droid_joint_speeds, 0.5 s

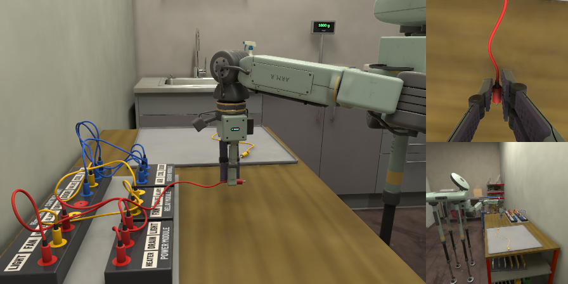R joints -71 100 79 113 76 96 -48, 652 102 55, -1 0 -100, 7 -100 0, 12. Torso joints 610. Base. Camera 768 894 357, -9 -96 -27, -100 9 0

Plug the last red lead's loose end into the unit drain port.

[0.07, 0.18, -0.27, -0.39, 0.10, -0.06, 0.29, 0.91, 0.000, 0.000, 0.000, 0.000]
